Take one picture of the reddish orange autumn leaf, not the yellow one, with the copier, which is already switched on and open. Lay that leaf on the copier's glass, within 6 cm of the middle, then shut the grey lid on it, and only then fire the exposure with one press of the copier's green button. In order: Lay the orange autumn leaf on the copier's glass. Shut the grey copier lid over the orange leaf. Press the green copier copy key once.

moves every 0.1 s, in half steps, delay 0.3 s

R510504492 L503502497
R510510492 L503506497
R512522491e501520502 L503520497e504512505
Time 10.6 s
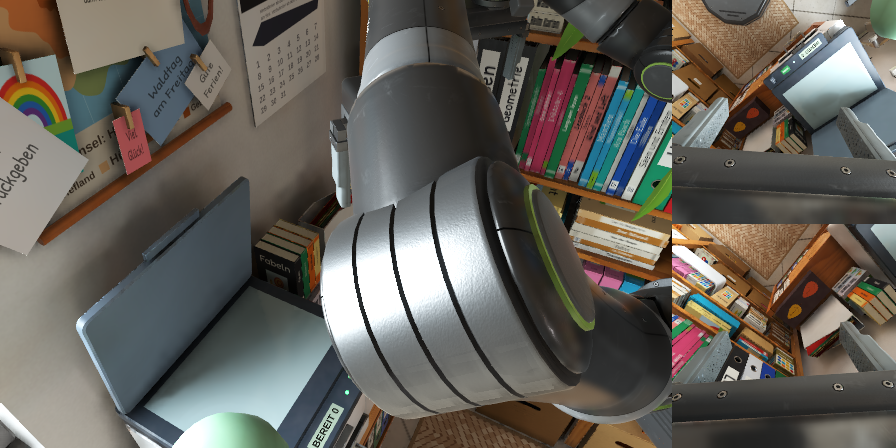C542 R559597445500600500404500472110e614569402 L516585357500600500404500472110e514542284

R512540491e501542504 L504536499e506530504
R511552494e500556506 L504548499e501540504
R511554494e500552504 L504550499e497542503
R511552494e500544500 L503548497e499542503
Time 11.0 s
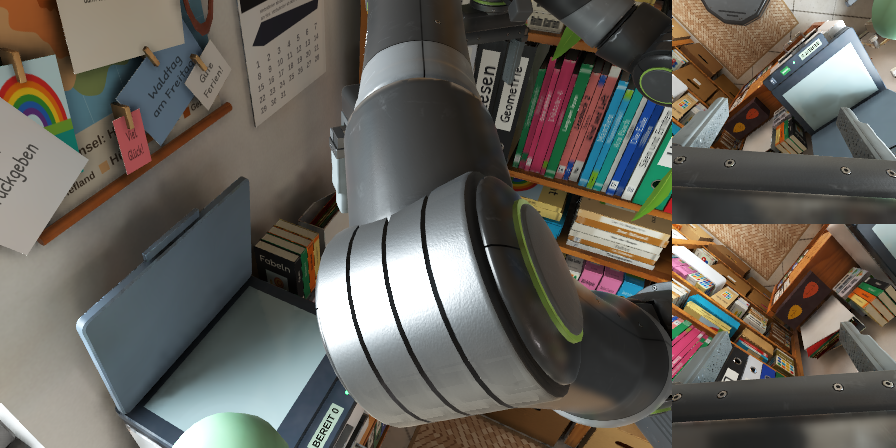C542 R559602445500600500404500472110e613574403 L516591357500600500404500472110e514546284

R512544491e500536496 L505542496e505538502
R511532489e501514487 L504532494e514528503
R512516491e501498487 Le512510504
R512506491e502494493 L505504496
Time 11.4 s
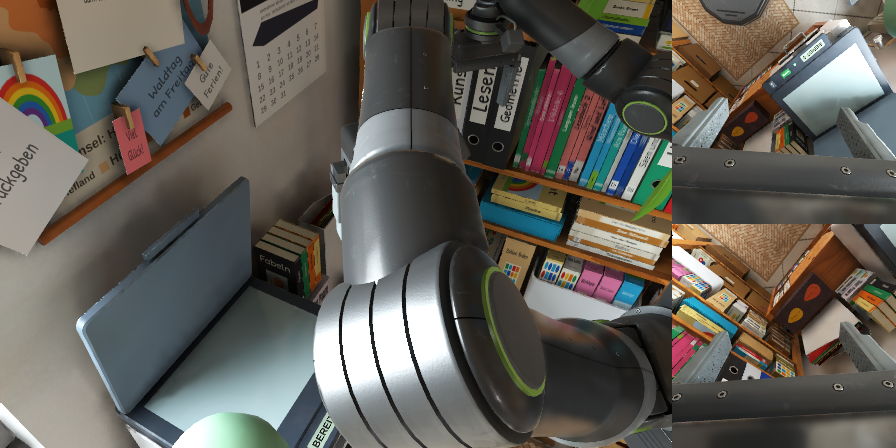C542 R559612445501600500404500472110e614586404 L516600357500600500404500472110e513556284

hold
hold
hold
L503502497511500500500
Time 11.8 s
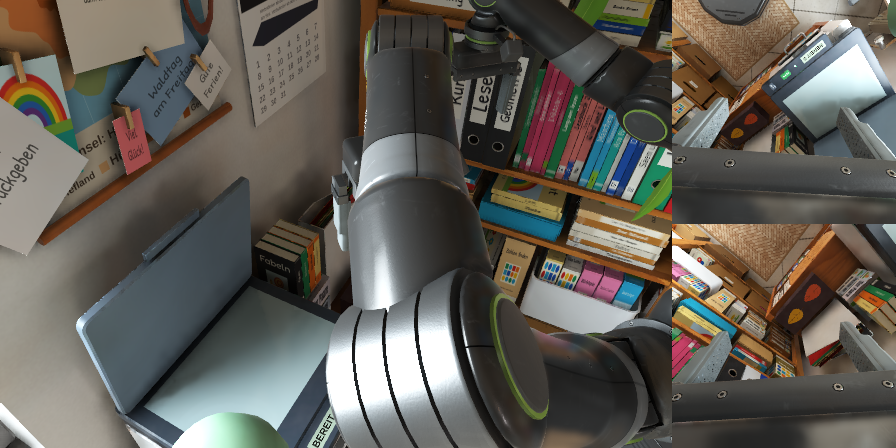C542 R559613445500600500404500472110e614585402 L516601356500600500404500472110e514558284

L507502497523502498500
L508504505531504497500
L508504516533504496500
L511502528531506497500
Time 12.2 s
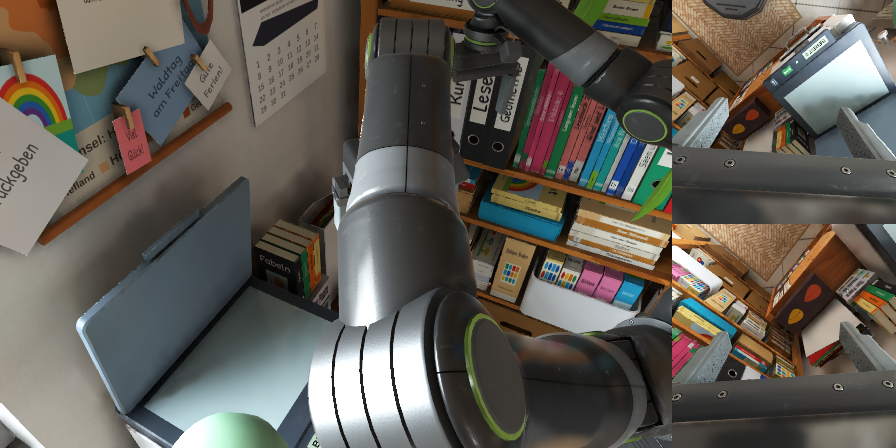C542 R559613445500600500404500472110e613585402 L517601357501600508404503473110e508566281

L513504536526508497500
L517502541525508497500e432592587
L522500560527512498500e436598626
L528502579529518498500
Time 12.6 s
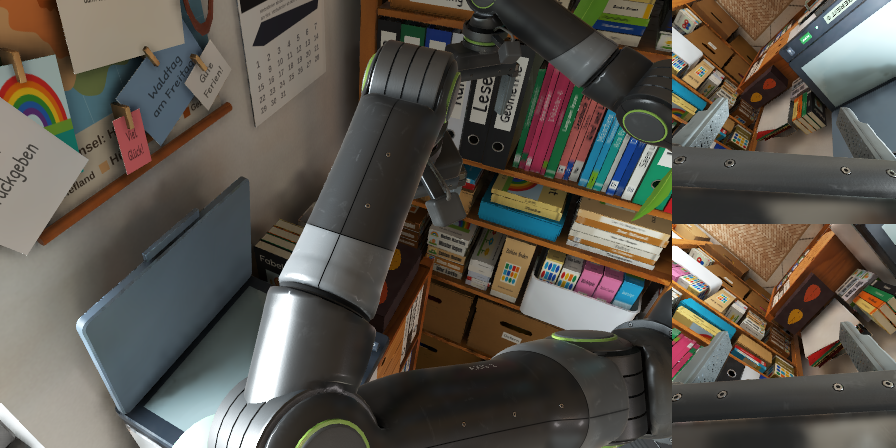C542 R559613445500600500404500472110e613585402 L518602364504594533403512480110e491587288

Re500504500 L528512592525524499500
L528520596522526500500
L526530597518528504500
L522542592515528505500
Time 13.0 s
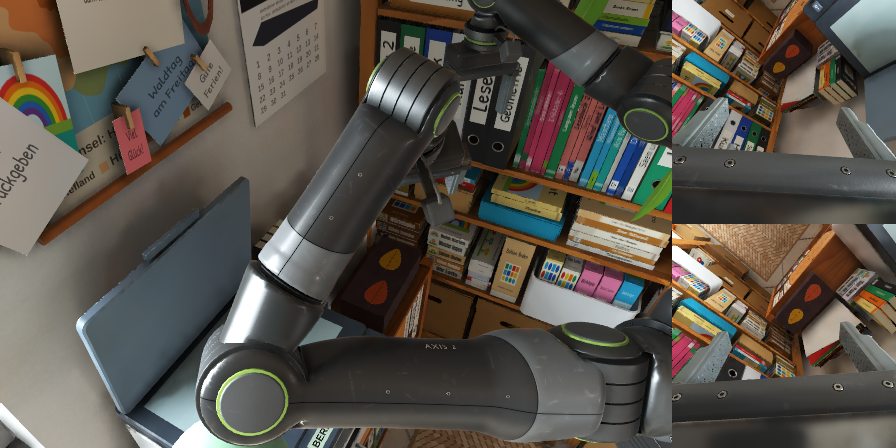C542 R559613445500600500404500472110e614585402 L523603383512586550401515497110e480605316

L518552587512526508500
L514562582512526508500
L511570575511524511500
L507574570509520512500
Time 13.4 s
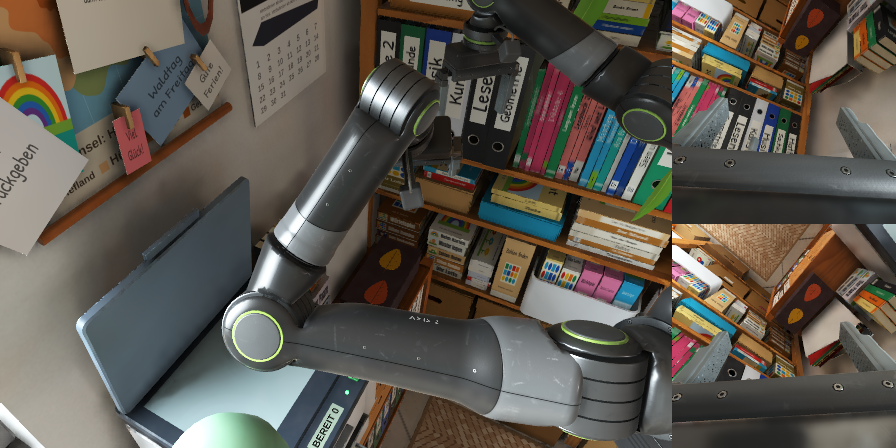C542 R559613445500600500404500472110e613585402 L527611402519581555402511517110e483623342

L504578569509518512500
L503584565507516512500
L503588559507514514500
L501590553507512514500
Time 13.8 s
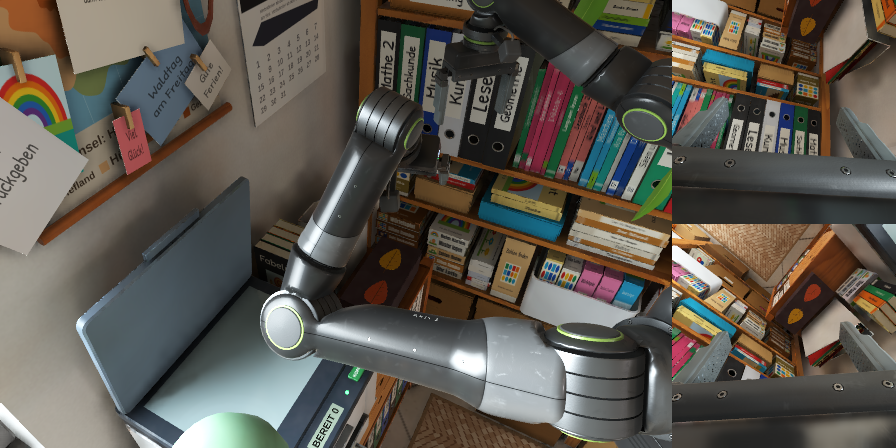C542 R559613445500600500404500472110e613585402 L528629420522579557406501535110e491643354

L499592549506510515500
L498596546504508516500
L497598544502504516500
L498600539501502519500
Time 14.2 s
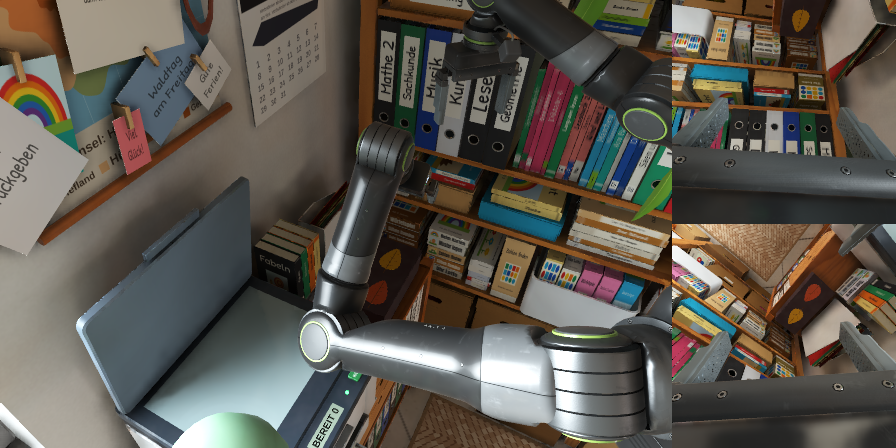C542 R559613445500600500404500472110e613585401 L529646431520578559410492542110e502662359

L496602534499502520500
L494604530497500520500
L495604526496500523500
L495606521493500526500
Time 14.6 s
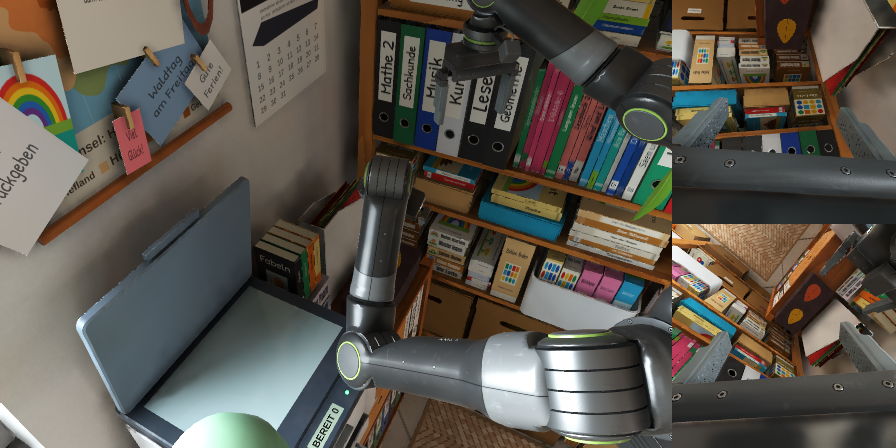C542 R559613445500600500404500472110e613585401 L528667441512580559413480545110e517678360

L496608518491498527500
L499608515489498528500
L500608511488498530500
L504606509487498535500
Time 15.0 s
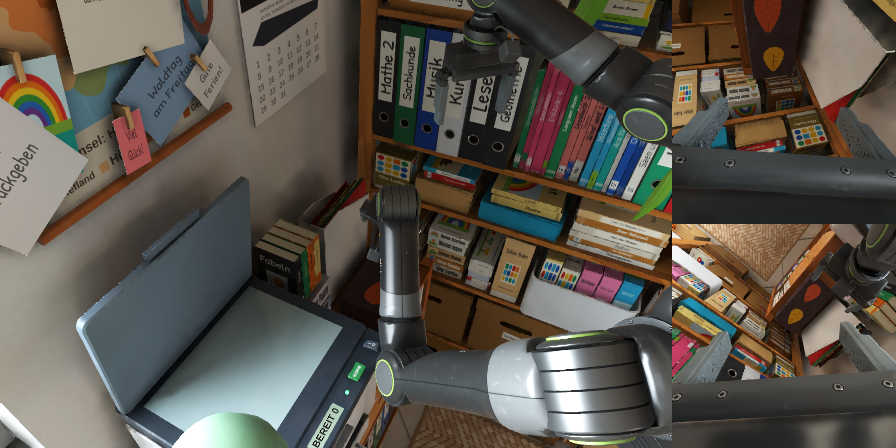C542 R559613445500600500404500472110e613585401 L527690447498584554417468546110e534689359

L508600510485500535500
L511594511485502535500
L514588514488504537500
L515586518492506535500
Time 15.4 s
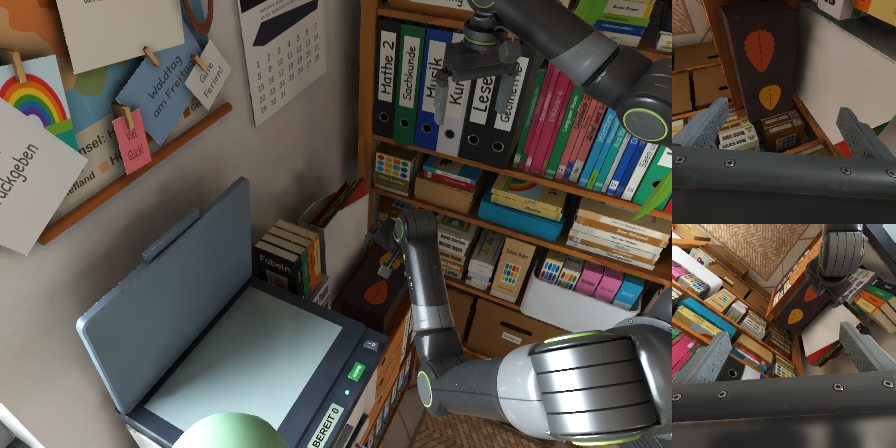C542 R559613445500600500404500472110e613585401 L528712450477586546426454550110e552696359

L507592514495504526500
L499600509497502514500
L491602505
L488596502
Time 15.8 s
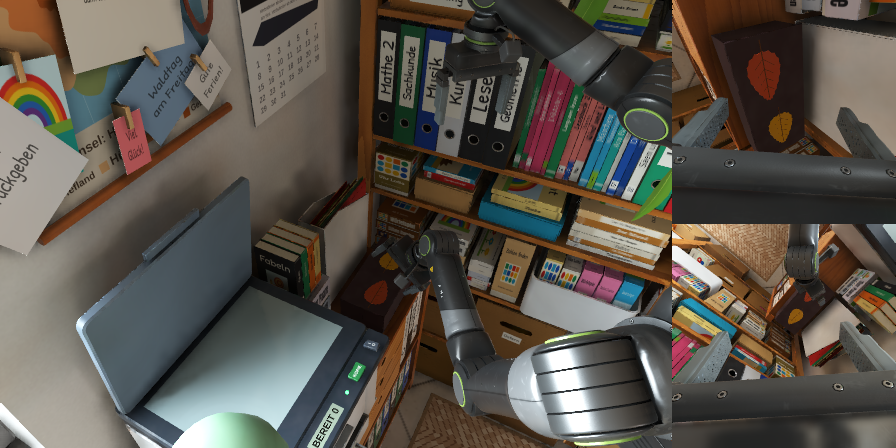C542 R559613445500600500404500472110e613585401 L531731454459582541440442555110e564697360

L485582501
L487568499
L492550496
L497532499
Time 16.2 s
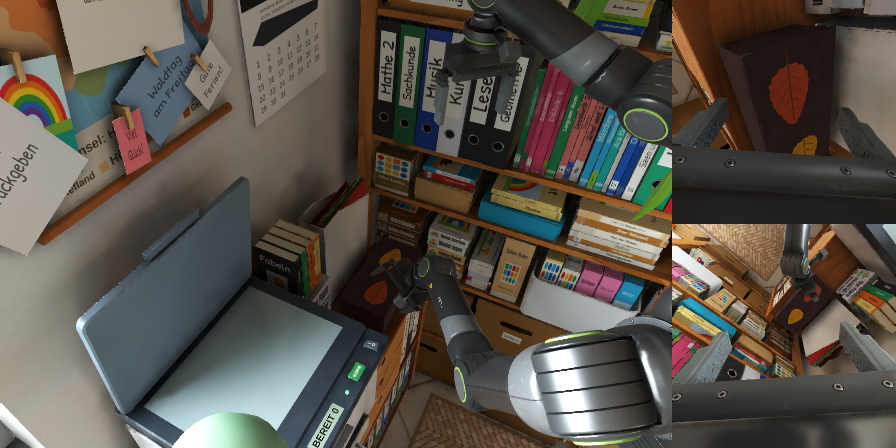C542 R559613445500600500404500472110e613585401 L530752456457581540441441556110e563695362

L497516499
hold
hold
hold
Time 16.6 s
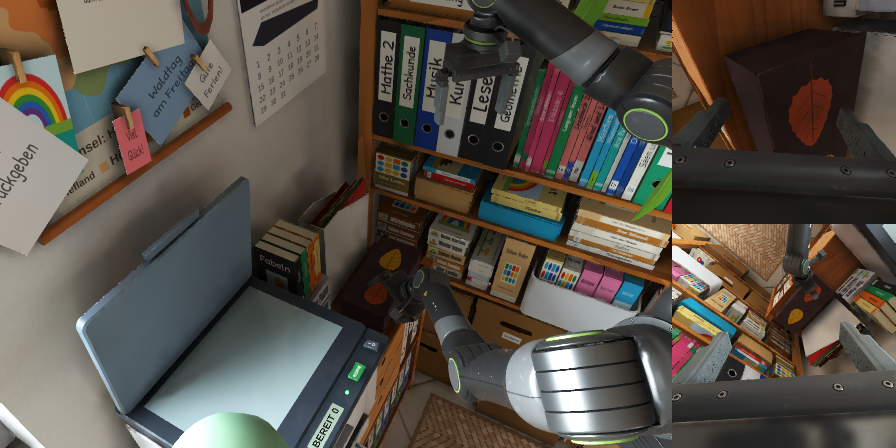C542 R559613445500600500404500472110e613585401 L528759456457581540441441556110e561693364

hold
hold
L503500497
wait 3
L504504499
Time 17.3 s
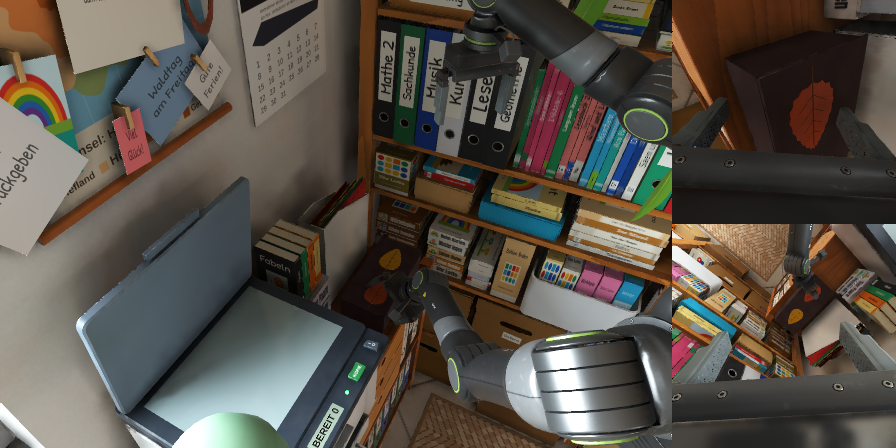C542 R559613445500600500404500472110e613585401 L528759456457581540441441556110e561694364

L502508499
L501510502500498500500
L501510502
L500510500500498500500
L501510497
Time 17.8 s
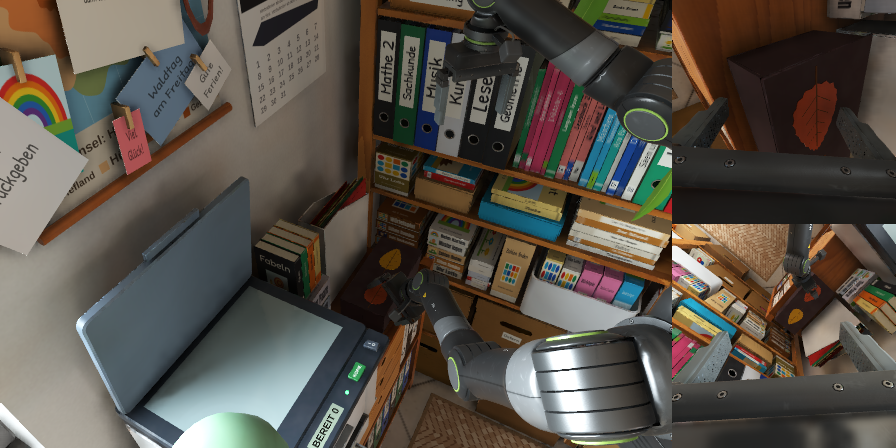C542 R559613445500600500404500472110e613585401 L528761456457581540441441556110e561693365

L502510499
L502512499
L501512497
L501500497
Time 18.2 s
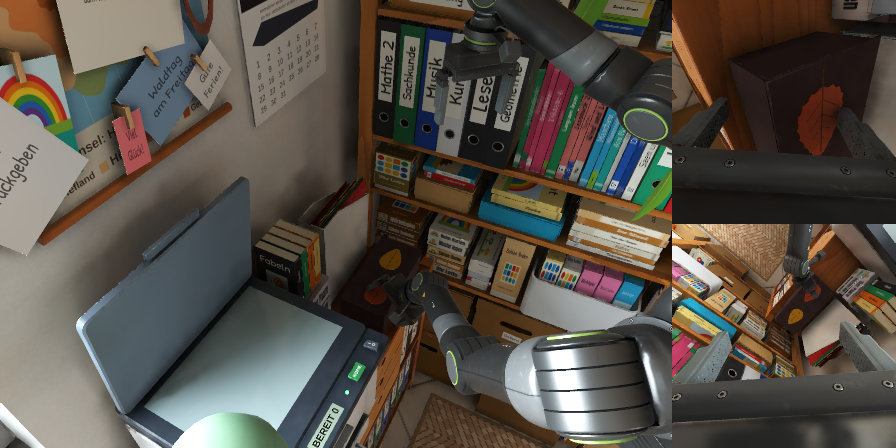C542 R559613445500600500404500472110e613585401 L528763456457581540441441555110e561692367

hold
L502500499
L504500499500500500500
hold
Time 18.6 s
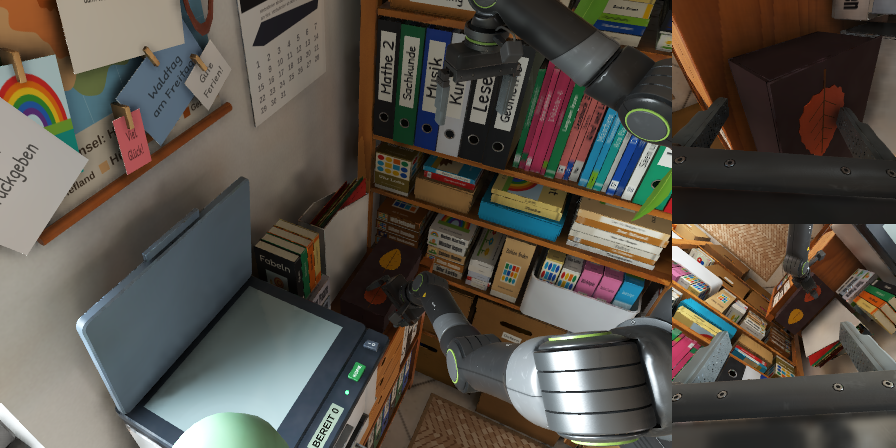C542 R559614445500600500404500472110e613585401 L528763457457581540441441555110e561692367

hold
L509500495
L515502490
L524502485
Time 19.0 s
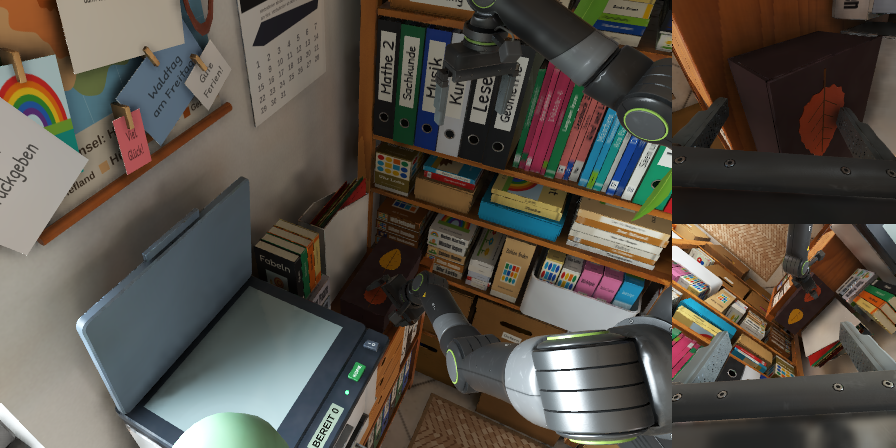C542 R559613445500600500404500472110e613585401 L528763456457581540441441555110e561692367

L532502482
L535502480
L533502481
L530502484
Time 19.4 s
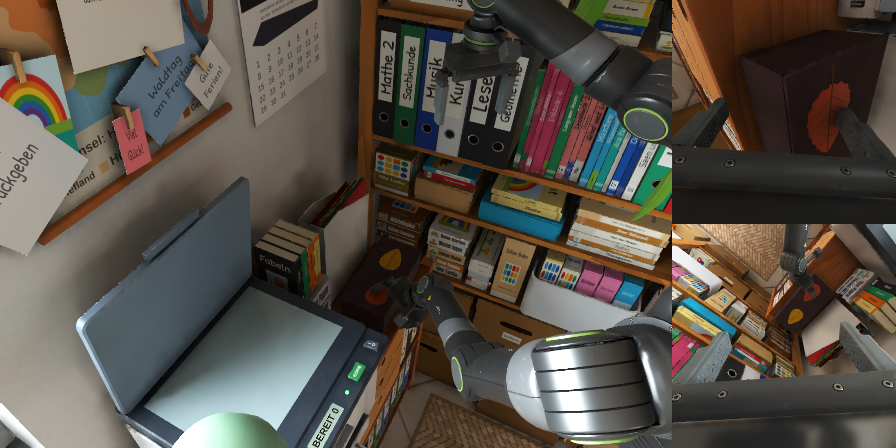C542 R559613445500600500404500472110e613585401 L533763453457581540441441555110e564694363

L525502486
L517502489
L512502493
hold
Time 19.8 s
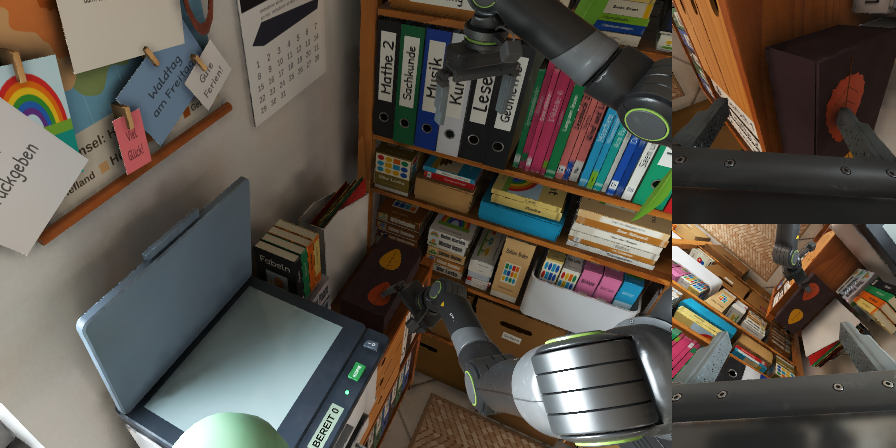C542 R559613445500600500404500472110e613585401 L539763451457581540441441555110e569697359

hold
hold
L498496501
L491490505
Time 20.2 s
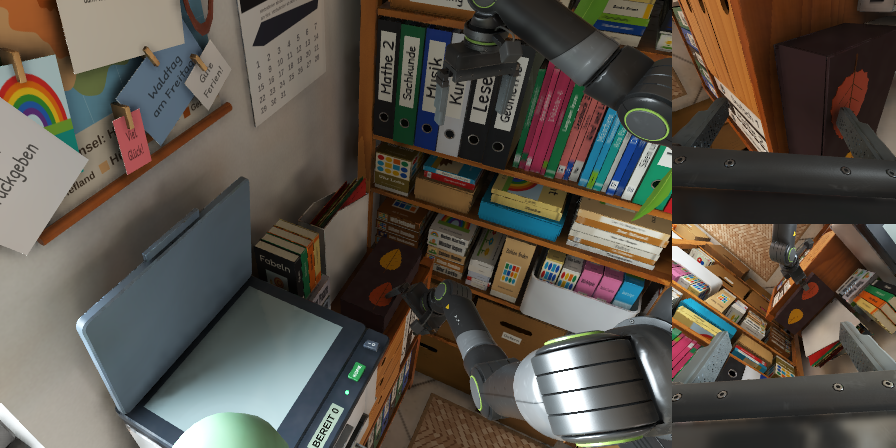C542 R559613445500600500404500472110e613585401 L540763450457581540441441555110e570697358

L473490514
L457494522
L463502520
L477508513
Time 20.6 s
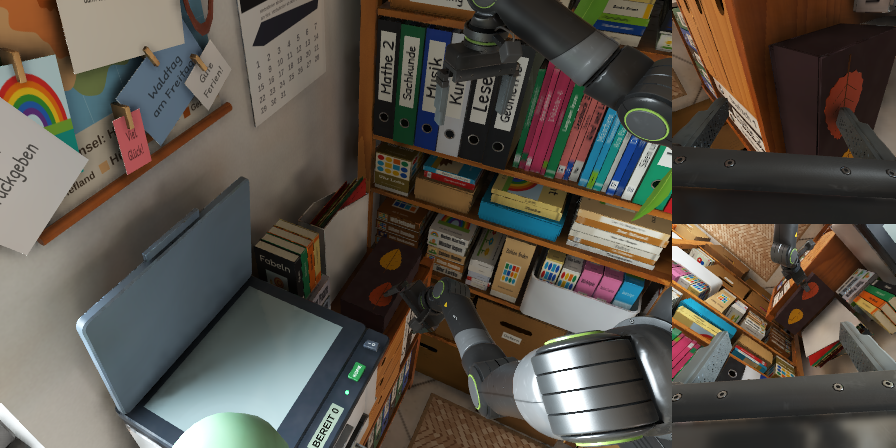C542 R559613445500600500404500472110e613585401 L536762452457581540441441555110e568697360

L491510505
L500508500
L505506496
L509506495
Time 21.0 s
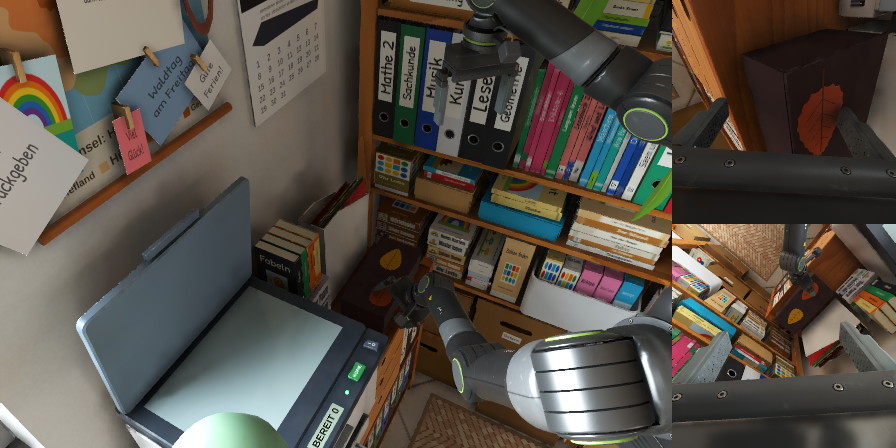C542 R559613445500600500404500472110e613584401 L531763455457581540441441555110e563693365

L514504491
L519504489
L522504485
L524504485
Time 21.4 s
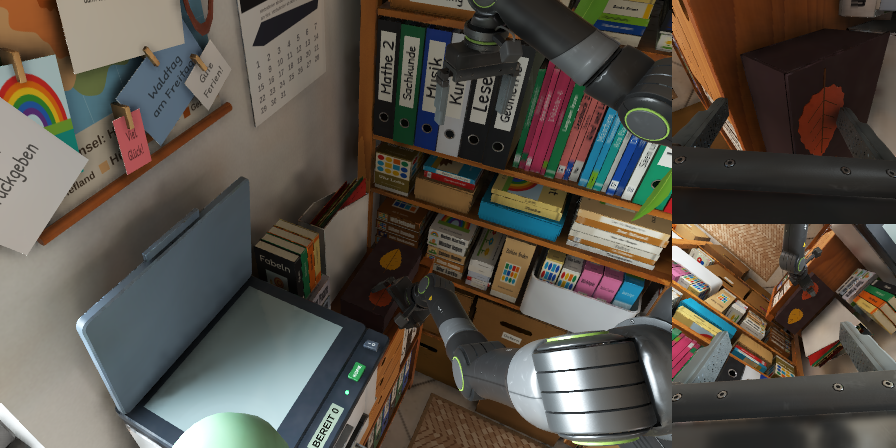C542 R559613445500600500404500472110e613584401 L532763454456581540441441555110e564694364

L525504486
L523504487
L518504491
L512504493
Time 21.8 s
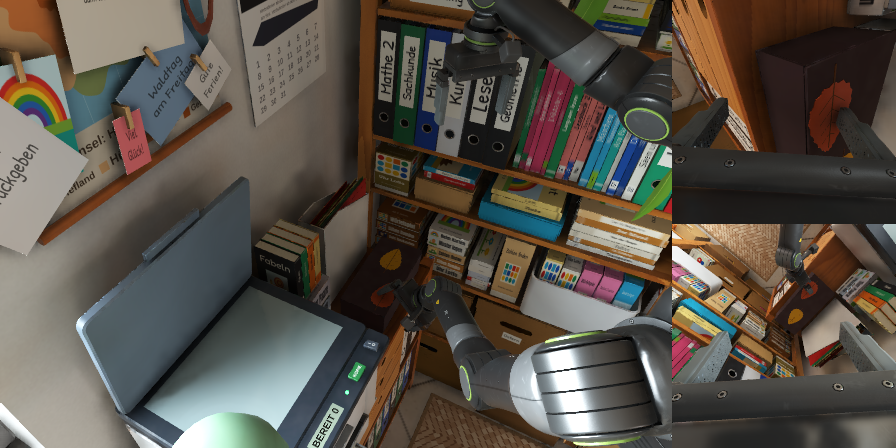C542 R559613445500600500404500472110e613584401 L536763452456581540441441555110e567696361

hold
hold
hold
L500498500
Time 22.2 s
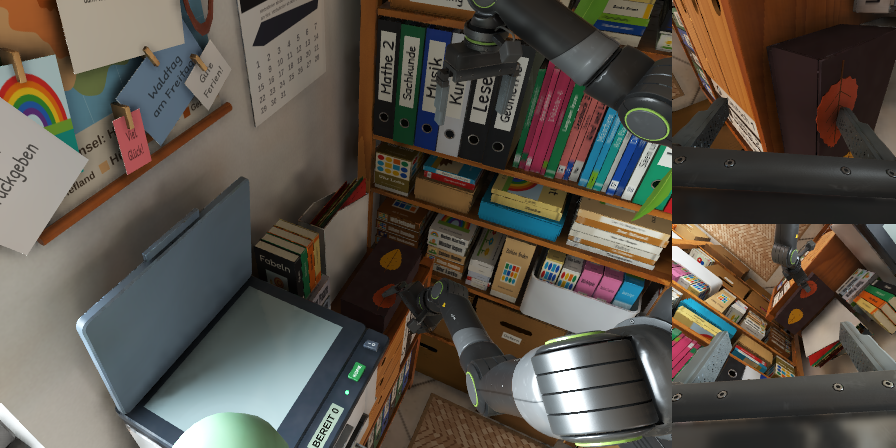C542 R559613445500600500404500472110e613584401 L538763451456580540441441555110e569697359

L496492501
L482492509
L473496514
L479506512
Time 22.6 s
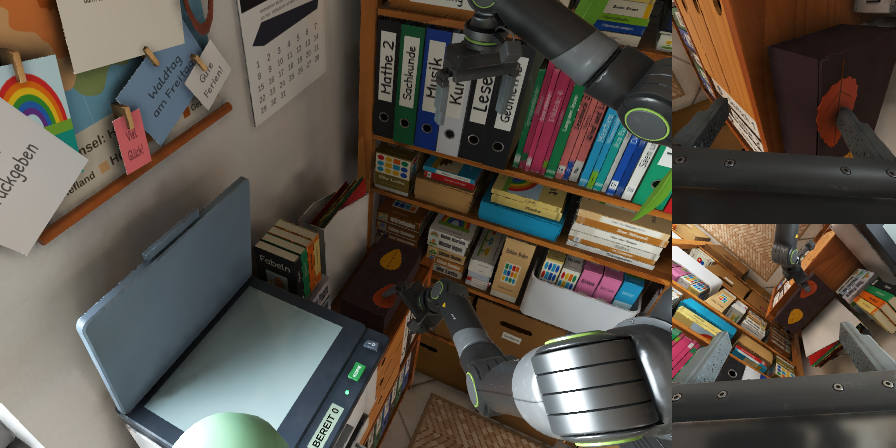C542 R559613445500600500404500472110e613584401 L537762451457581540441441555110e568697359

L489512506
L500508500
L507506495
L514506491
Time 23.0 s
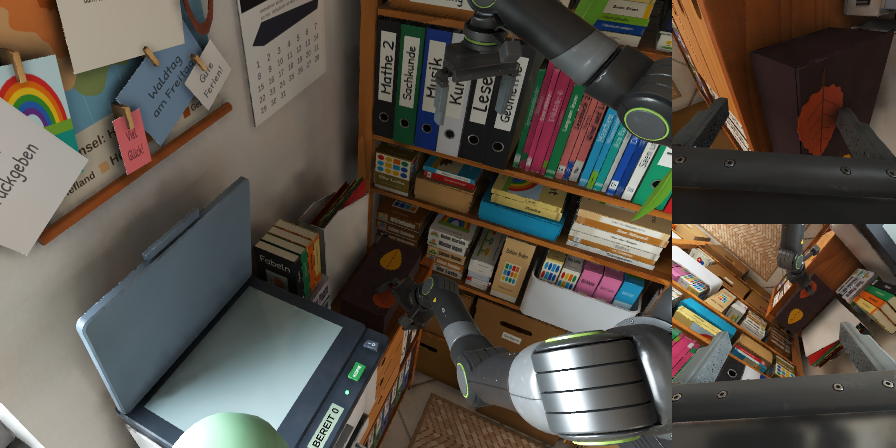C542 R559613445500600500404500472110e613584401 L533763454457581540441441555110e565694363

L519506489
L522506485
L524506485
L524506485
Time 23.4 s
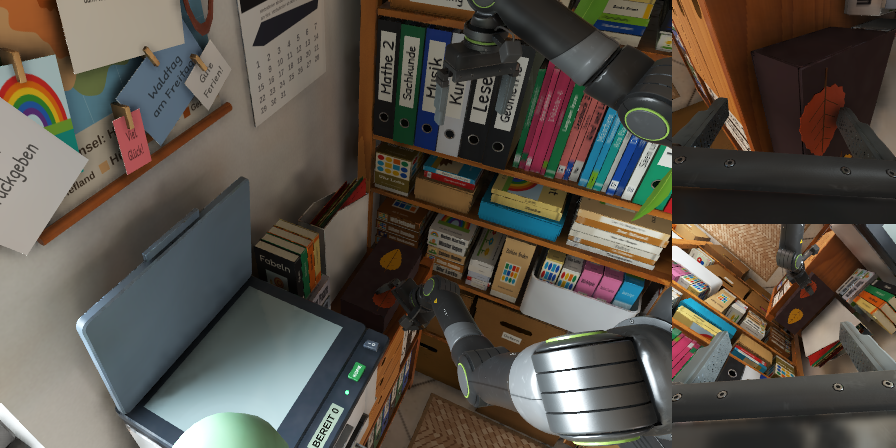C542 R559613445500600500404500472110e613584401 L535763453456580540441440555110e566695362

L523506487
L519506489
L514506491
hold
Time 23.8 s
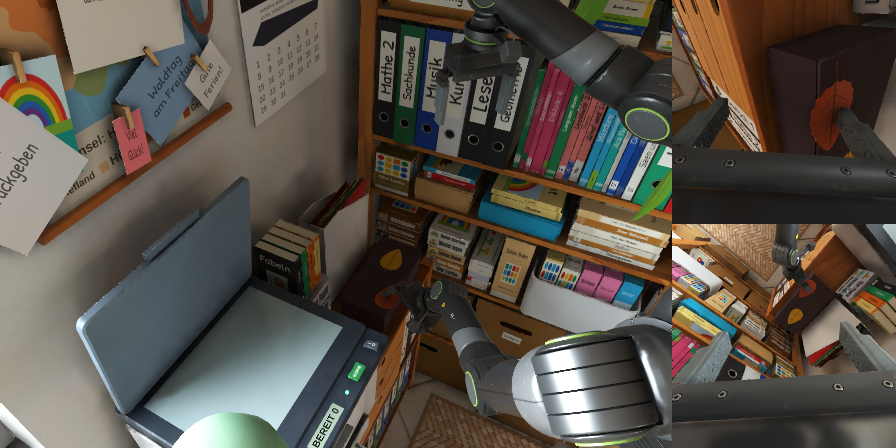C542 R559613445500600500404500472110e613584401 L539763451456580540441440554110e569697359

L507508495
hold
hold
L501508497
L498506501
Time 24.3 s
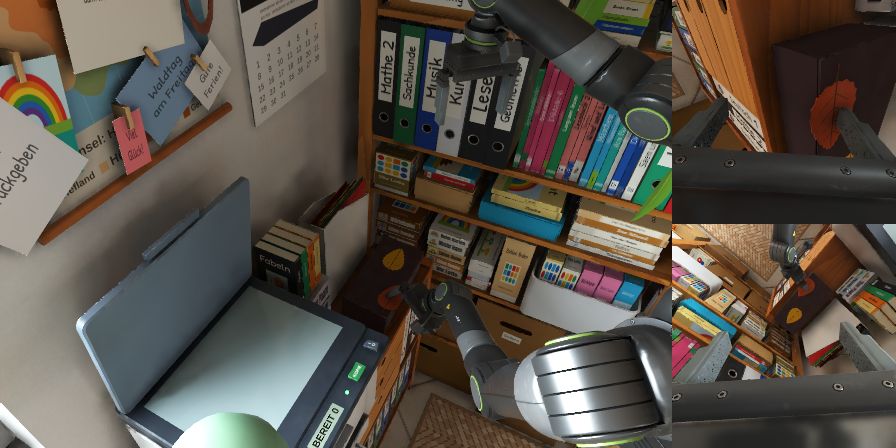C542 R559613445500600500404500472110e613584401 L540763450456580541441440554110e570697358

L496504501
L497504499
L497502499
hold
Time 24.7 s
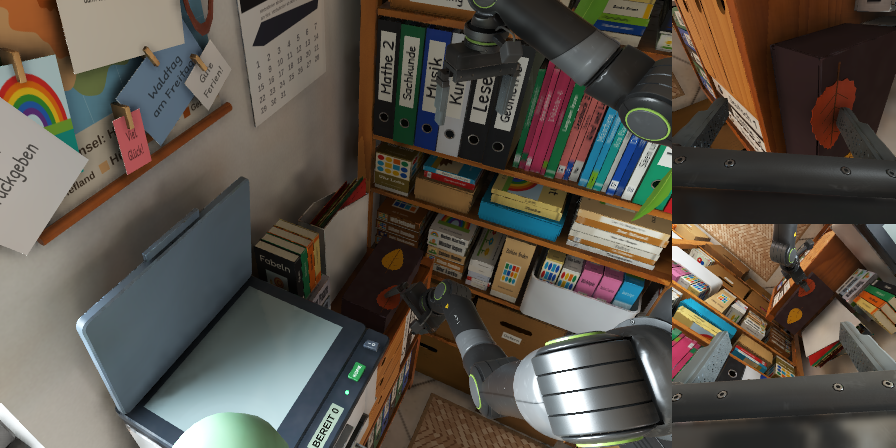C542 R559613445500600500404500472110e613584401 L539763451456580540441441555110e570697359

hold
hold
L499496503503500503486
L496490506507500506460
L495484510511500511460
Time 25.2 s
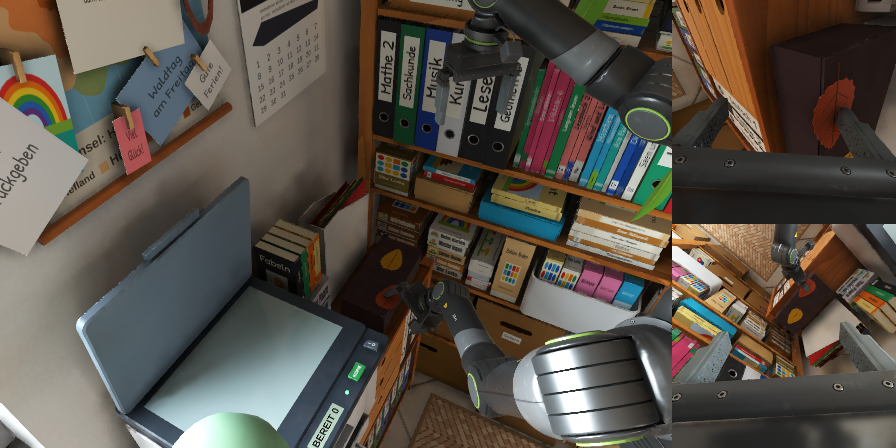C542 R559613445500600500404500472110e613584401 L539763451457581540441441555110e569697359

L495480510514500514460
L497478510515500518460
L497478510518500519460
L495478510517500517460
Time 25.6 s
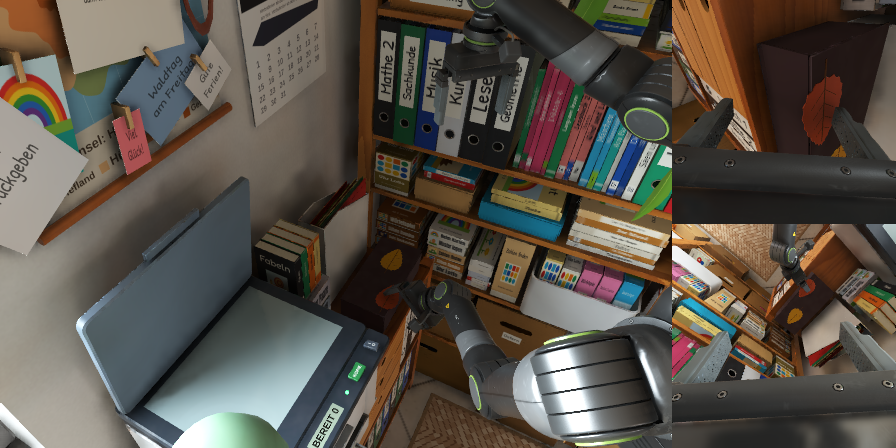C542 R559613445500600500404500472110e613584401 L537759453449572547447431549078e571698358

L495480508514500514460
L496486506511500511460
L497492503507500508460
L500496500503500503472
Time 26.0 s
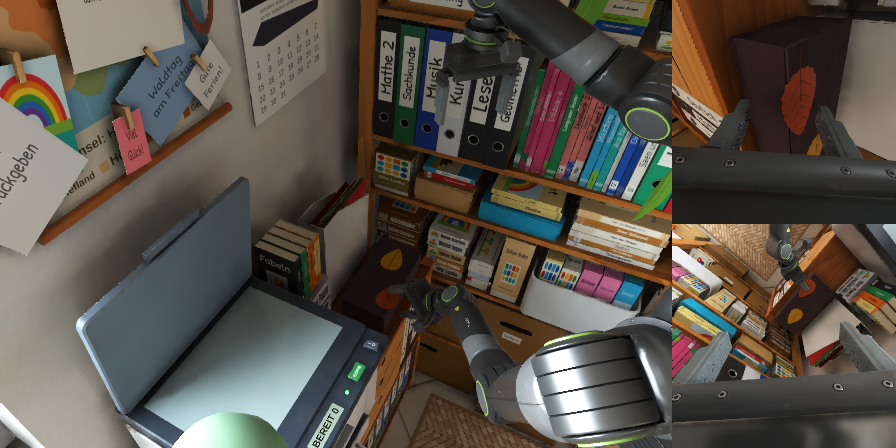C542 R559613445500600500404500472110e613584401 L536755455442561554455421542051e573698356

hold
hold
L502500499500500500492
hold
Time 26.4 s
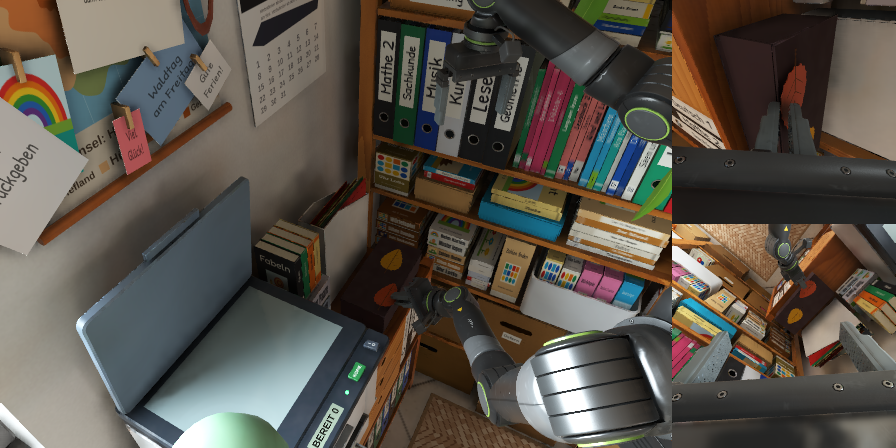C542 R559613445500600500404500472110e613584401 L535754456440558556457418539008e573698356

hold
L503508497498500501500
L503506497497500499500
L503496497493500494500
